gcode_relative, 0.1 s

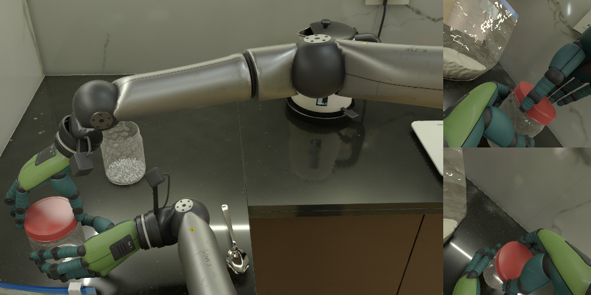R 679 132 123, -1 -2 -100, 73 68 -2, 78, tips 14 8 126, 21 101 126, 3 101 126, -13 96 122, -28 99 105. L 684 128 69, 96 20 -21, 20 -98 -1, 83, tips 17 -1 125, 21 -102 125, 4 -97 126, -13 -96 122, -27 -95 107. Camera 119 432 689, 47 -65 -60, -81 -59 0

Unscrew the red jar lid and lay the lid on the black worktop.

T1 G91 G1 X0.5 Y-0.7 Z1.1 A-0.1 B-0.1 C7.3 S63.0
T1 M100 (index) -0.1 1.4 -0.4
T1 M100 (middle) 0.4 1.0 -0.3
T1 M100 (ring) -0.5 1.1 -0.2
T2 G91 G1 X0.0 Y0.0 Z0.0 A0.0 B0.0 C0.0 S68.0
